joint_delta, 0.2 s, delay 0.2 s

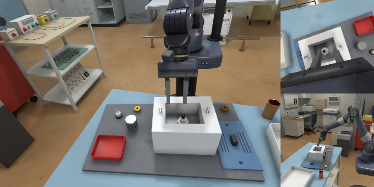R joints 5 36 83 7 36 -14, 625 -29 983, 42 4 -90, 9 -100 0, 38. Torso joints 507. Base. Camera 1026 -6 1345, -73 -25 -63, -23 97 -12

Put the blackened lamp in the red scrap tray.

R476516510503473504500 B500500500
